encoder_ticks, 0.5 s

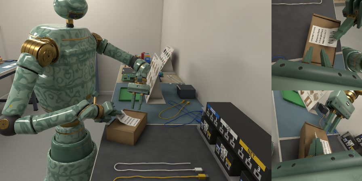R joints -5 35 -13 127 88 -56 -81, 383 -114 908, 42 82 -38, 70 -3 71, 0. L joints 70 19 -73 97 99 -86 5, 451 -44 922, -1 -47 -88, -100 3 0, 26. Torso joints 327. Base. Camera 713 -921 1340, -27 90 -34, 96 29 2
1995,2446,1904,3495,3054,1416,1126,0,2842,2268,1212,3153,3180,1065,2102,26,327,0,0,2048

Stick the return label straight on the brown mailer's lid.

1988,2440,1901,3483,3056,1422,1103,0,2801,2192,1192,3068,3105,1109,2073,26,327,0,0,2048
